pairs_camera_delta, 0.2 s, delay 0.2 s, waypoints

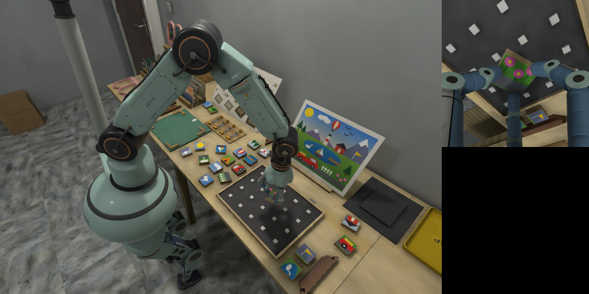R 197 168 836, 4 73 69, 90 26 -34, 43, tips 0 -26 145, 28 14 146, -28 14 146. Base. Camera 805, -4 -73 -69

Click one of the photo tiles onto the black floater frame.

position x=-10 y=+62 z=-65 rotation rx=+0.8 ry=+12.5 rz=+11.8 grip=-14 thumb thumb_x=+0 thumb_y=+3 thumb_z=-1 index index_x=-11 index_y=-4 index_z=-4 middle middle_x=+11 middle_y=-4 middle_z=-4 | base forward=+0 left=+0 turn_left=+0.0
